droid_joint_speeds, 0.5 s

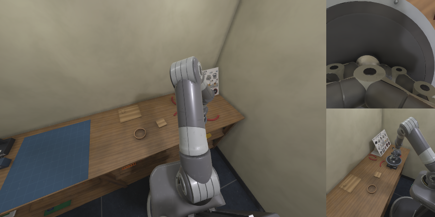R joints -2 44 -40 111 32 47 44, 507 -255 88, 2 0 -100, -51 -86 -1, 25, tips 0 -45 170, 30 -50 57, 0 3 173, -30 -51 54. Torso joints 818. Base. Camera 16 141 864, 64 -13 -75, -20 -98 0

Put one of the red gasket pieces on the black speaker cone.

[0.00, 0.00, 0.00, 0.00, 0.00, 0.00, 0.00, 0.78, 0.000, -0.004, -0.001, 0.000, 0.000, 0.000, 0.000, 0.002, 0.002, 0.000, 0.000, 0.000, 0.000, 0.000, 0.000, 0.000]
